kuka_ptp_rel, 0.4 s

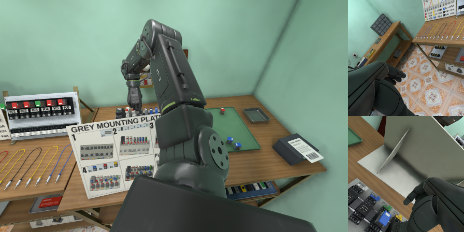R joints -44 126 -14 67 -13 81 28, 375 -547 961, 3 -12 -99, -38 92 -12, 22, tips 12 15 105, 12 63 105, 5 37 61, -9 34 54, -18 33 49. L joints 140 61 -123 114 87 -68 52, 507 257 1161, 0 0 -100, -100 0 0, 81, tips 13 10 103, 18 -89 104, 3 -90 105, -11 -90 102, -24 -88 86. Torso joints 730. Base. Head -75 43. Camera 74 -81 1406, 19 -71 -68, -97 -26 0

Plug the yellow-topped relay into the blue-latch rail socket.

R: PTP_REL {A1 1.93, A2 0.07, A3 -1.36, A4 1.10, A5 -0.10, A6 -0.54, A7 0.98}
R: SET_little({little_x -0.2, little_y 0.1, little_z 1.0})
L: PTP_REL {A1 0.03, A2 0.05, A3 0.00, A4 0.06, A5 -0.01, A6 -0.02, A7 0.01}
